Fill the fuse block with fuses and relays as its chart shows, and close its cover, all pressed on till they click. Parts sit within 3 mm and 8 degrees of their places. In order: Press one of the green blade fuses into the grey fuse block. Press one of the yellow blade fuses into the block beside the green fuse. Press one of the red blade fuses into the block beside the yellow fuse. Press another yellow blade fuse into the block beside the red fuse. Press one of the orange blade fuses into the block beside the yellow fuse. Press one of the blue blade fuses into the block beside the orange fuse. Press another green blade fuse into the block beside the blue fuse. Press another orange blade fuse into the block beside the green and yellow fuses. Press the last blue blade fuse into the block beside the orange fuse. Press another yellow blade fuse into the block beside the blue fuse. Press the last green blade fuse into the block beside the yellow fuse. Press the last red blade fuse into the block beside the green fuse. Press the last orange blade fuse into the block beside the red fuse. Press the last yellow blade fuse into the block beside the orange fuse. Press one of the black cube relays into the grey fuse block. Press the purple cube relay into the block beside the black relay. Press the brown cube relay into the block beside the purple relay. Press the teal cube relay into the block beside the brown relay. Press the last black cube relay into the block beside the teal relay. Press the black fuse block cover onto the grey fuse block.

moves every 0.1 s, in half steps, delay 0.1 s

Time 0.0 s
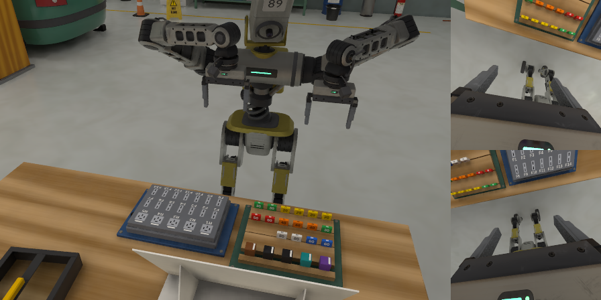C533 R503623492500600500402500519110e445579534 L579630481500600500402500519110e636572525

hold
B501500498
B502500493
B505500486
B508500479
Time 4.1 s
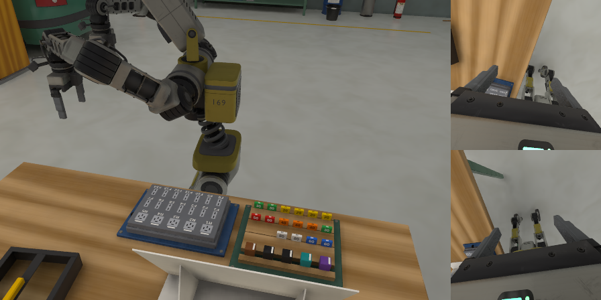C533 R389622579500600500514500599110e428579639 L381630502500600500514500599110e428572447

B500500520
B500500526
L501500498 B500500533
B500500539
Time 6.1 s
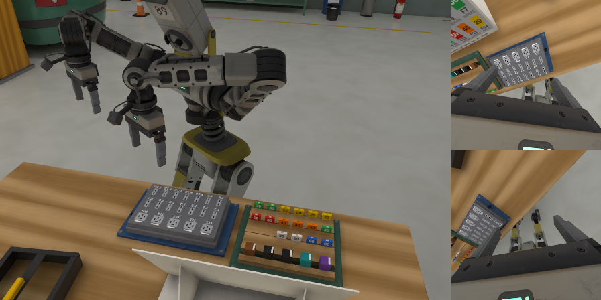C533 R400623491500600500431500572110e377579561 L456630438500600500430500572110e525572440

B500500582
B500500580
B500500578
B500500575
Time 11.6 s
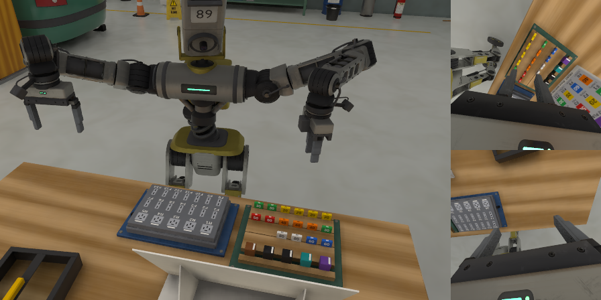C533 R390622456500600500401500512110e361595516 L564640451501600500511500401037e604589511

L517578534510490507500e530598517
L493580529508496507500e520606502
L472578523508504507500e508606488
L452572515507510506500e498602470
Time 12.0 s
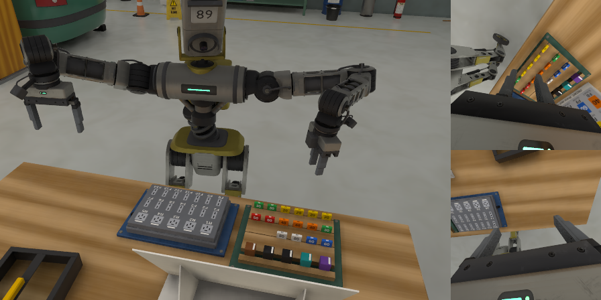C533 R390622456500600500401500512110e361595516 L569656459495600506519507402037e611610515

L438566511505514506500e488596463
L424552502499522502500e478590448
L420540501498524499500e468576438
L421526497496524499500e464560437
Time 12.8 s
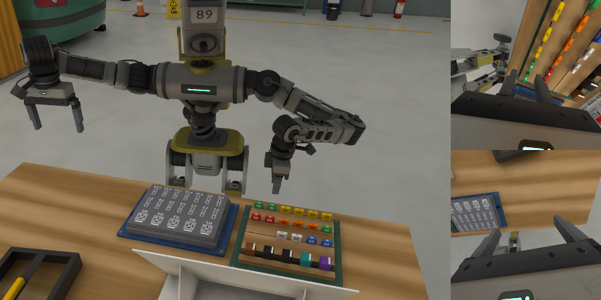C533 R390622456500600500401500512110e361595516 L540674460496600506490506401037e600642493

L461500499492516498500e472512467
L471498500494512498500e480508475
L484498499496506499500e486500483
L492500500498502499500
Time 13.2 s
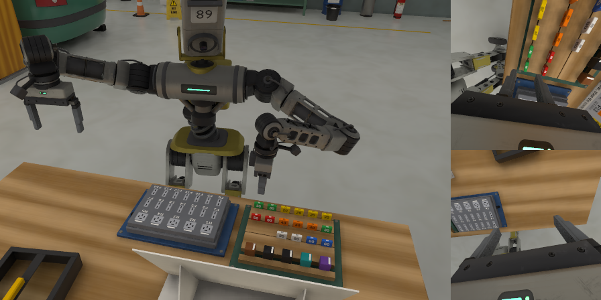C533 R390622456500600500401500512110e361595516 L531675460500600501478501402037e594644485

R500500500
hold
hold
L502512501e507494506
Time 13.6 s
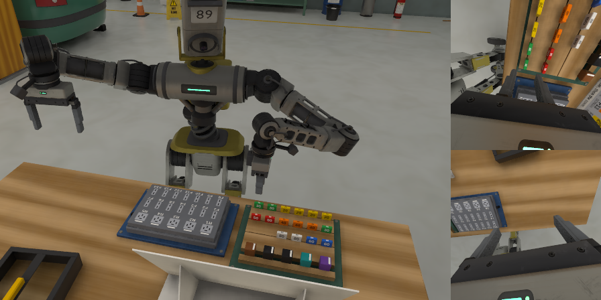C533 R390622456500600500401500512110e361595516 L530675460500600500477500403037e593644484

L502530501e512490510
L500548500e512498514
L500560500
L500560500
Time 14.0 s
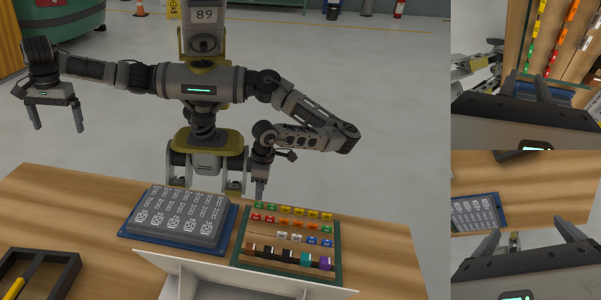C533 R390622456500600500401500512110e361596516 L530682460500600500477500403037e595644486

L500552500
L500538500
L500526500500500500463
L500514500
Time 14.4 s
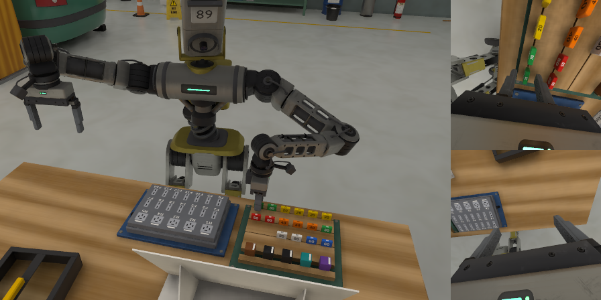C533 R390622456500600500401500512110e361595516 L530692460500600500477500403037e595647489

hold
hold
L500498500
L500486500
L500472500
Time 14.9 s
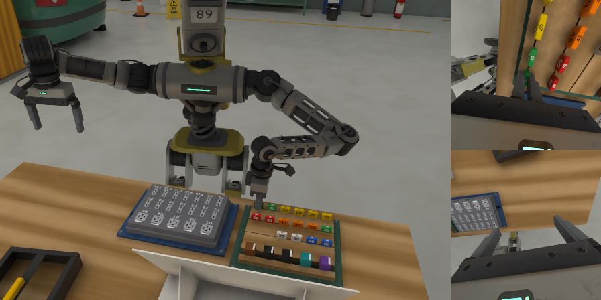C533 R390622456500600500401500512110e361595516 L530693460500600501477501403008e595647489

L500454500
L500440500500502500500
L492438498500510500500e493478475
L485444494500518500500e489468467
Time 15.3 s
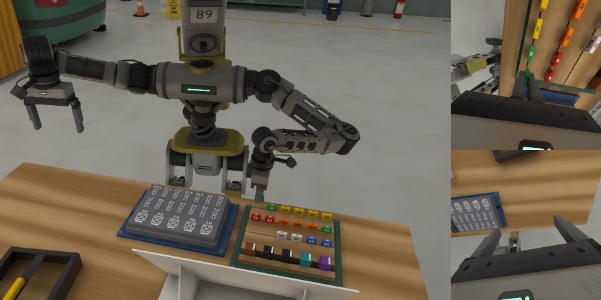C533 R390622456500600500401500512110e361595516 L530684460500600500477500403008e595645487

L472456488500534500500e481464459
L461468482500550500500e473464452
L450482479500564500500e464464447
L443492475500574500500e455472447
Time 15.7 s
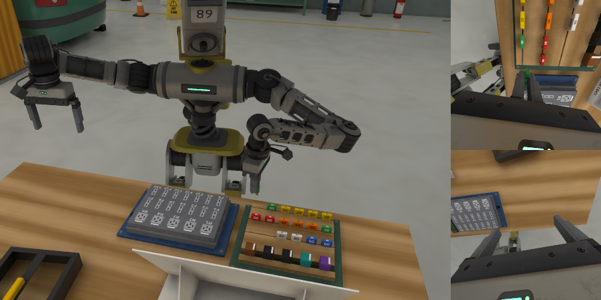C533 R390622457500600500401500512110e361595516 L525674457500600500454500411008e591638478

L438496471500578500500e447486449
L437500473500580500500e445482452
L437500473500580500500e446478457
L439500473499578502500
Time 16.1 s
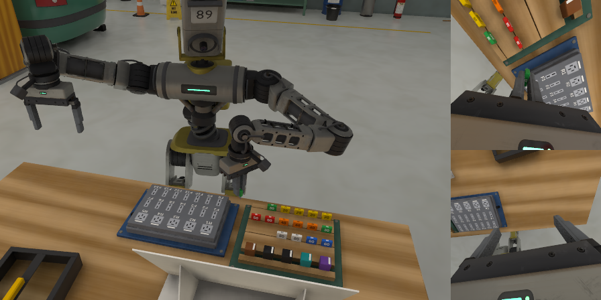C533 R390622456500600500401500512110e361595516 L512673452500600501413501450008e580633467

L443502475499572502500
L451508477498564501500
L460516482498552499500
L470526487500538500500
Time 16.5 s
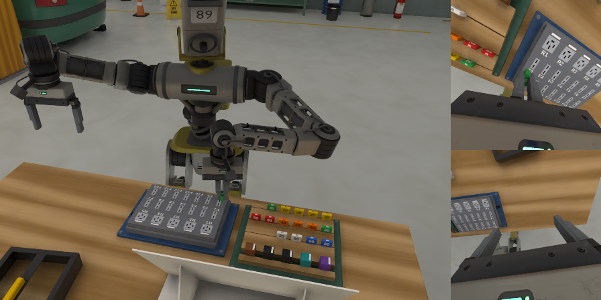C533 R390622456500600500401500512110e361595516 L500674446500600500400500501008e569632460

L481538492500524500500
L489542495499514502500
L496528499
L500510500500502500500
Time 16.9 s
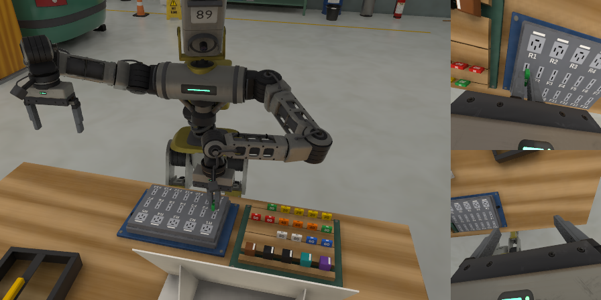C533 R390622456500600500401500512110e361595516 L495681444500600500402500522008e565635459

hold
hold
hold
L500504500
L502508501
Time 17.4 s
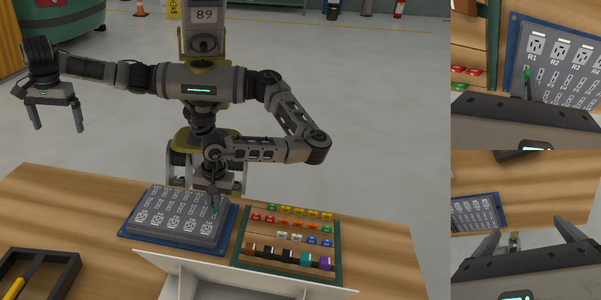C533 R390622456500600500401500512110e361595516 L495683444500600500403500523008e565635459

L502512501
L502512501
L500510500
L500512500
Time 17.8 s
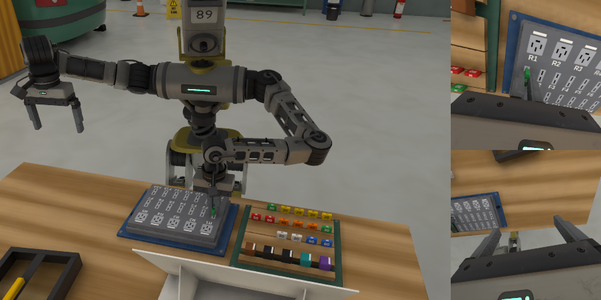C533 R390622456500600500401500512110e361595516 L495685444500600500403500523008e565636460

L500514500
L500516500
L500516500
L500520500
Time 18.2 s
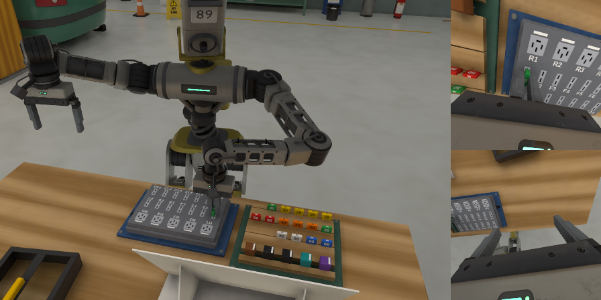C533 R390622457500600500401500512110e361595516 L495686444500600500403500523008e565637460

L500522500
L500524500
L500518500
hold
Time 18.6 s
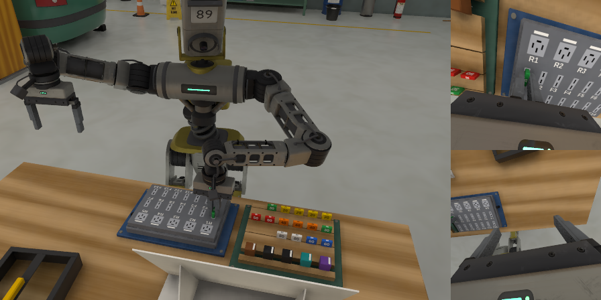C533 R390622457500600500401500512110e361595516 L495687444500600500403500523008e565638460

hold
L500510500
L500502500500500500513
L500500500
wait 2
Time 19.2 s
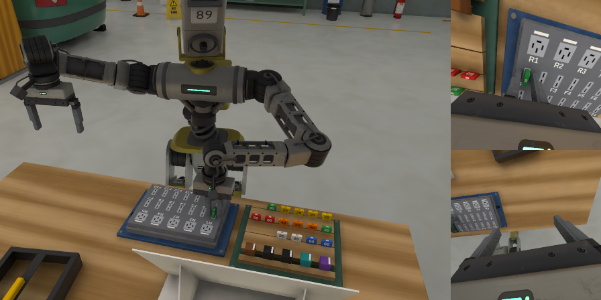C533 R390623456500600500401500512110e361596516 L495687444500600500403500523021e565638460

L500498500
L500490500
L500478500
L500466500
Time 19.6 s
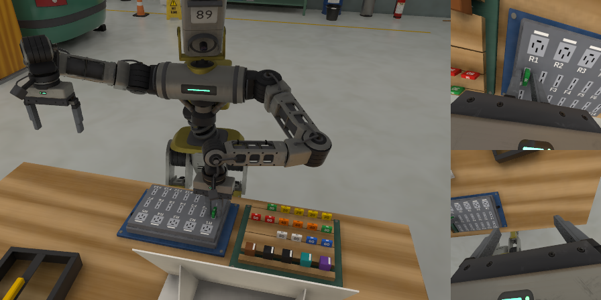C533 R390622456500600500401500512110e361595516 L495686444500600500403500523021e565637460

L502458501500498500500
L510464501500490500500
L524476503500482500500
L541484508500466500500e539488516
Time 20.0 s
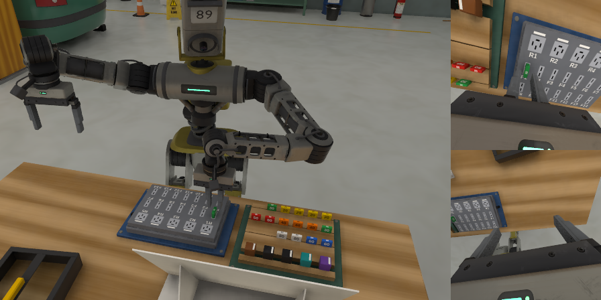C533 R390622456500600500401500512110e361595516 L496679444500600500402500520021e566634459

L561490512500450500516e555492527
L579496515502436501500e571494540
L591500517502426501500
L597498518500422500500
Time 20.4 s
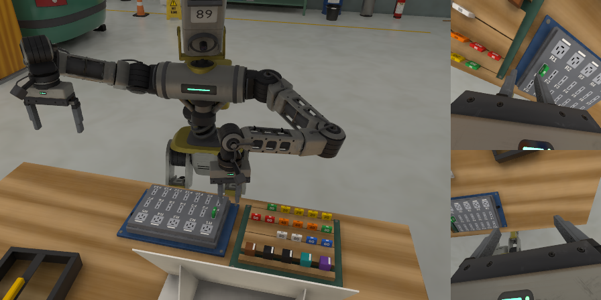C533 R390623456500600500401500512110e361595516 L509676447500600500401500485037e577632465

L598500521500422500500
L599500519500420500500
L597502518502422499500
L587504516502428499500
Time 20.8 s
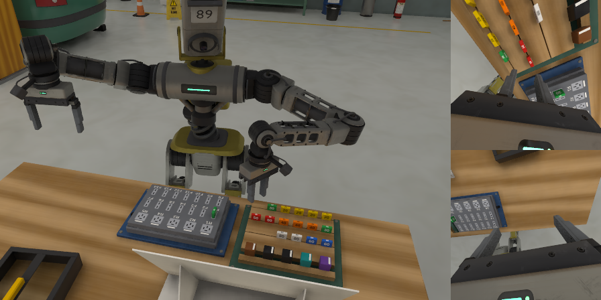C533 R390622456500600500401500512110e361595516 L530676451499600499426499433037e595630481

L577508515500436500500
L561518512500450500500
L547528510500462500500
L529540507501476498500
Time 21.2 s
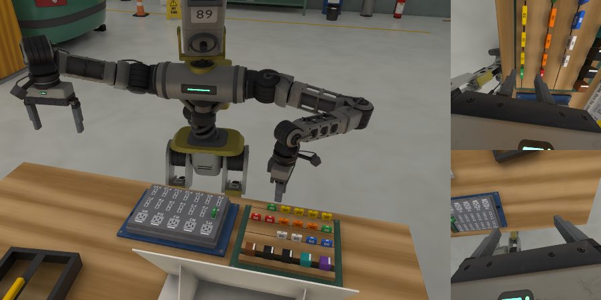C533 R390622457500600500401500512110e361595516 L546678454500600500465500406037e605626496

L518546503501486498500
L508530500500494500500
L502510501
hold
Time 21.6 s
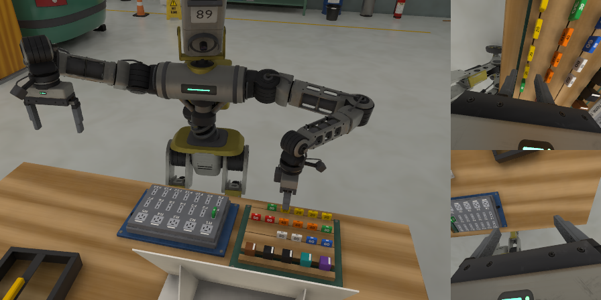C533 R390622456500600500401500512110e361595516 L551686455500600500477500403037e607627500

hold
L501518498
L501534498
L498536499
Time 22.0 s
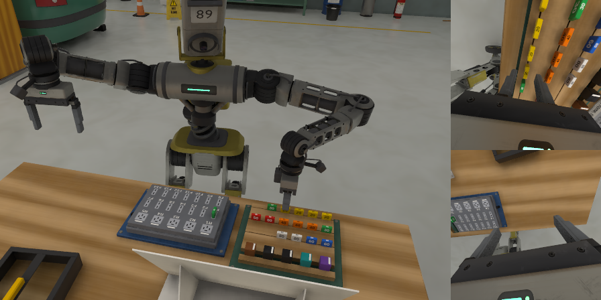C533 R390622456500600500401500512110e361595516 L551687455500600500477500403037e607627500

L498526499500500500463
L499516502
hold
hold
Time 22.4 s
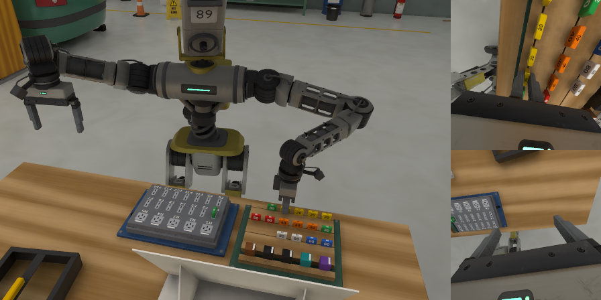C533 R390622456500600500401500512110e361595516 L551693455500600500477500403008e606629500

L500498500
L500488500
L500472500
L500452500
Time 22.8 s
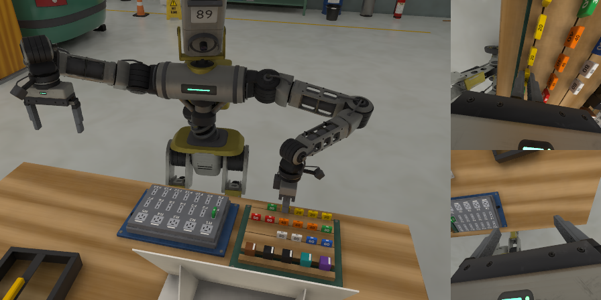C533 R390622456500600500401500512110e361595516 L551692455500600500477500403008e606628500

L498440499
L489438497500508500500
L474444496500518500500e489494474
L452458494500534500500e477500451
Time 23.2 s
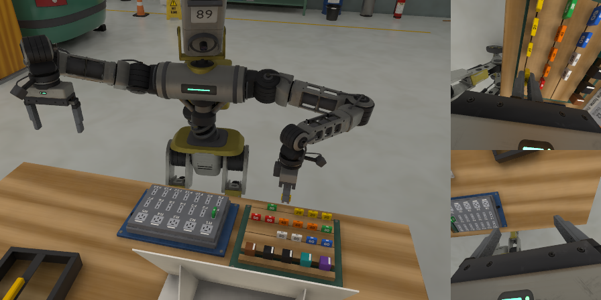C533 R390622457500600500401500512110e361595516 L549679455500600500473500404008e607626499

L429472491500550500500
L408484487500564500500
L394490485500574500500
L388496485500578500500
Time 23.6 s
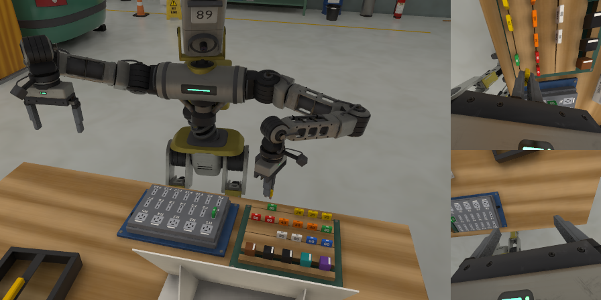C533 R390622456500600500401500512110e361596516 L532674453500600500438500422008e599628486

L388500485500580500500
L388500485500580500500
L388500485500578500500
L398504486499572502500e409496448
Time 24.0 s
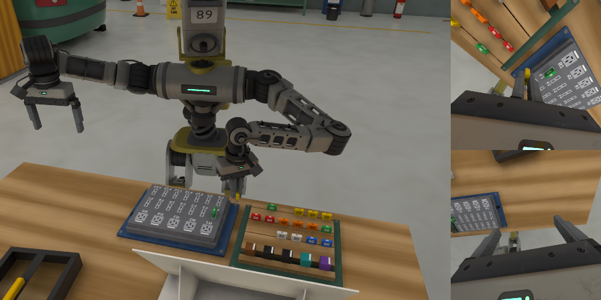C533 R390622456500600500401500512110e361595516 L508673449500600500405501470008e580632467

L410508488499564502500e422494462
L429516491499550502500e438502475
L446526492499538502500e452512486
L466538494499524502500
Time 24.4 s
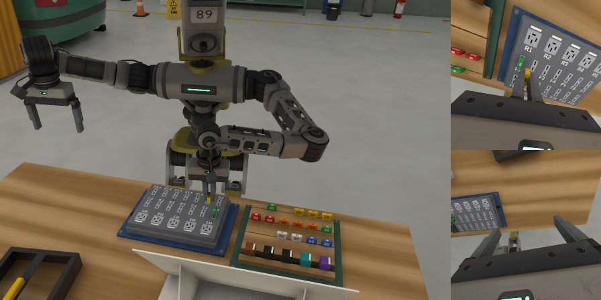C533 R390622456500600500401500512110e361595516 L490676447500600500401500513008e562632457

L480544498500514500500
L492530500
hold
hold
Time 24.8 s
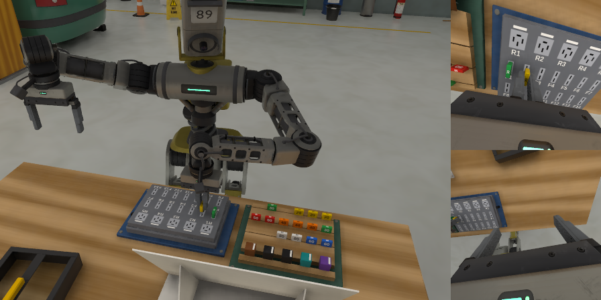C533 R390622456500600500401500512110e361595516 L486683446500600500403500523008e557636457

hold
L500502500
L500504500
L500508500
L500510500
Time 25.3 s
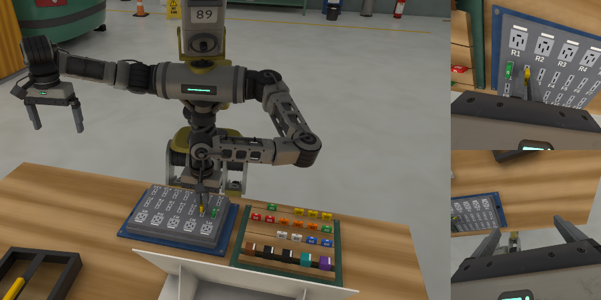C533 R390622456500600500401500512110e361595516 L487683446500600500403500522008e557636457

L500512500
L500510500
L500514500
L500516500
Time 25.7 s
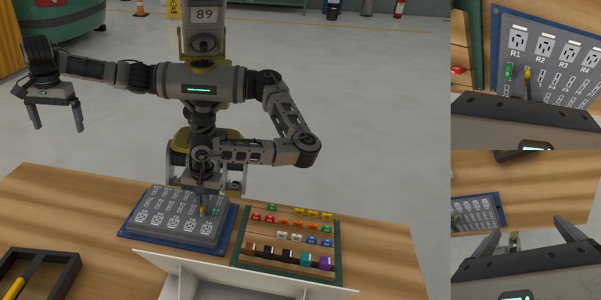C533 R390622457500600500401500512110e361595516 L487685446500600500403500522008e557637457

L500516500
L500518500
L500522500500500500500
L500524500
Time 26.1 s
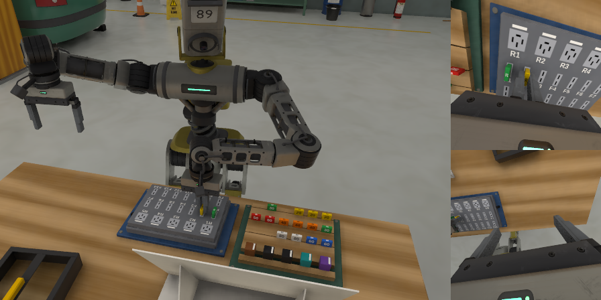C533 R390622457500600500401500512110e361595516 L487686446500600500403500523008e557637457

L500520500
hold
hold
L500510500
L500502500500500500513
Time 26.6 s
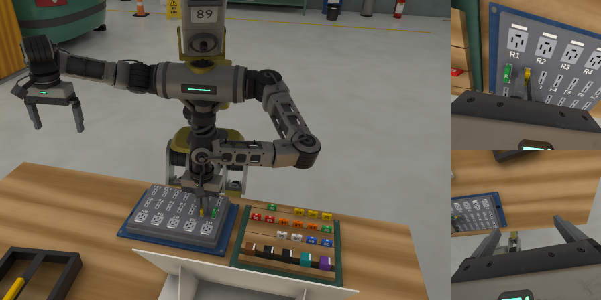C533 R390622457500600500401500512110e361595516 L487687446500600500403500523008e557638457

L500500500
hold
hold
L500498500
L500490500
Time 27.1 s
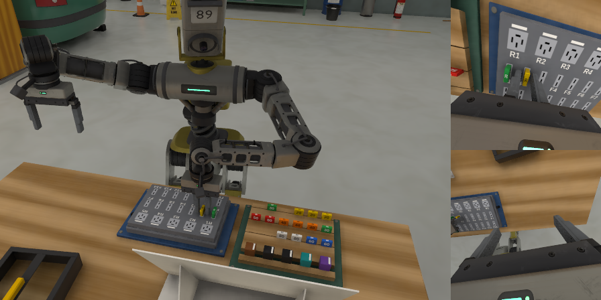C533 R390622457500600500401500512110e361595516 L487687446500600500403500523021e557638457

L500478500
L500464500
L502458501500498500500
L508464500500492500500
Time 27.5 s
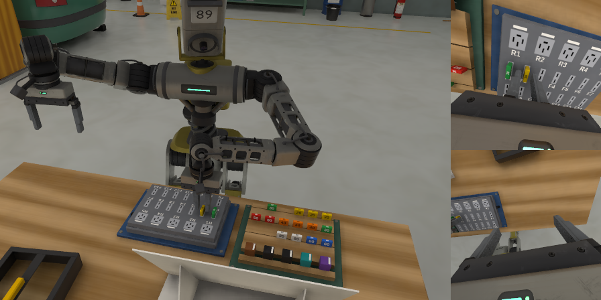C533 R390622456500600500401500512110e361595516 L487683446500600500403500523021e557636457

L517476499500482500500
L532486499500466500500
L544492499500450500516
L558496501502436501500
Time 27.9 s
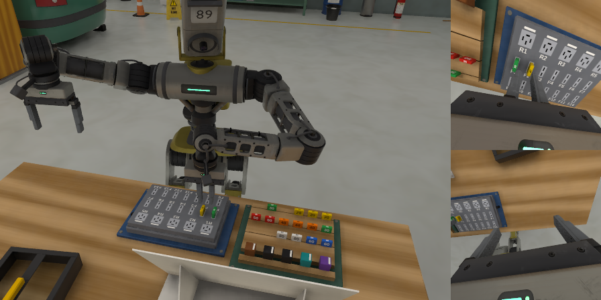C533 R390622456500600500401500512110e361595516 L490677446500600499400500509021e561634457

L566498501502426501500e559498526
L571500498500420500500e564492530
L571500498500420500500
L571500500500420500500
